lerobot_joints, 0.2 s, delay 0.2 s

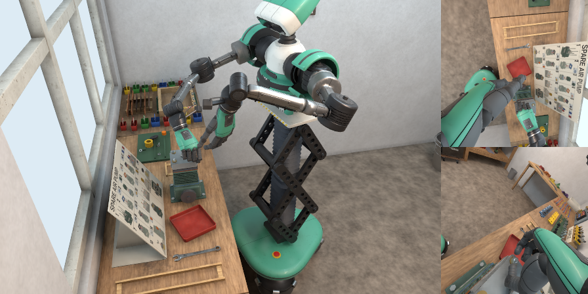R joints 75 8 -82 62 103 -63 -54, 486 112 191, 0 0 -100, -16 99 0, 9, tips 17 29 106, 18 64 108, 7 44 74, -10 40 66, -21 39 59. L joints 95 71 -72 90 -69 91 -49, 501 301 451, 32 -85 -41, 8 -41 91, 10, tips 69 -88 87, 29 -109 120, 5 -116 127, -18 -110 121, -41 -93 104. Torso joints 382. Base. Camera 838 1257 1057, -31 -77 -56, -91 40 -4
{"right_j1.pos": 75.2, "right_j2.pos": 8.2, "right_j3.pos": -82.4, "right_j4.pos": 61.9, "right_j5.pos": 103.2, "right_j6.pos": -62.8, "right_j7.pos": -53.9, "right_grip.pos": 10, "right_thumb_x.pos": 17.2, "right_thumb_y.pos": 29.4, "right_thumb_z.pos": 106.5, "right_index_x.pos": 17.8, "right_index_y.pos": 63.9, "right_index_z.pos": 108.0, "right_middle_x.pos": 6.7, "right_middle_y.pos": 43.8, "right_middle_z.pos": 73.8, "right_ring_x.pos": -9.6, "right_ring_y.pos": 40.3, "right_ring_z.pos": 65.7, "right_little_x.pos": -21.4, "right_little_y.pos": 39.3, "right_little_z.pos": 59.4, "left_j1.pos": 94.6, "left_j2.pos": 71.3, "left_j3.pos": -71.5, "left_j4.pos": 89.6, "left_j5.pos": -69.0, "left_j6.pos": 90.8, "left_j7.pos": -49.1, "left_grip.pos": 10, "left_thumb_x.pos": 68.9, "left_thumb_y.pos": -87.9, "left_thumb_z.pos": 86.9, "left_index_x.pos": 28.9, "left_index_y.pos": -109.4, "left_index_z.pos": 120.0, "left_middle_x.pos": 5.4, "left_middle_y.pos": -116.3, "left_middle_z.pos": 127.2, "left_ring_x.pos": -18.3, "left_ring_y.pos": -109.6, "left_ring_z.pos": 121.4, "left_little_x.pos": -41.5, "left_little_y.pos": -93.0, "left_little_z.pos": 104.4, "t1.pos": 381.5, "forward.pos": 0.0, "left.pos": 0.0, "turn_left.pos": 0.0}

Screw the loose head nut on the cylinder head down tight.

{"right_j1.pos": 75.2, "right_j2.pos": 8.5, "right_j3.pos": -82.6, "right_j4.pos": 62.4, "right_j5.pos": 102.8, "right_j6.pos": -62.1, "right_j7.pos": -52.7, "right_grip.pos": 2, "right_thumb_x.pos": 17.2, "right_thumb_y.pos": 34.4, "right_thumb_z.pos": 106.5, "right_index_x.pos": 17.8, "right_index_y.pos": 58.9, "right_index_z.pos": 108.0, "right_middle_x.pos": 6.7, "right_middle_y.pos": 43.9, "right_middle_z.pos": 74.0, "right_ring_x.pos": -9.6, "right_ring_y.pos": 40.3, "right_ring_z.pos": 65.0, "right_little_x.pos": -20.8, "right_little_y.pos": 39.4, "right_little_z.pos": 58.9, "left_j1.pos": 94.6, "left_j2.pos": 71.3, "left_j3.pos": -71.5, "left_j4.pos": 89.7, "left_j5.pos": -69.0, "left_j6.pos": 90.8, "left_j7.pos": -49.1, "left_grip.pos": 10, "left_thumb_x.pos": 68.3, "left_thumb_y.pos": -87.2, "left_thumb_z.pos": 86.9, "left_index_x.pos": 28.8, "left_index_y.pos": -109.6, "left_index_z.pos": 120.0, "left_middle_x.pos": 5.4, "left_middle_y.pos": -116.5, "left_middle_z.pos": 127.2, "left_ring_x.pos": -18.3, "left_ring_y.pos": -109.8, "left_ring_z.pos": 121.3, "left_little_x.pos": -41.3, "left_little_y.pos": -92.6, "left_little_z.pos": 104.5, "t1.pos": 381.5, "forward.pos": 0.0, "left.pos": -0.1, "turn_left.pos": 0.0}
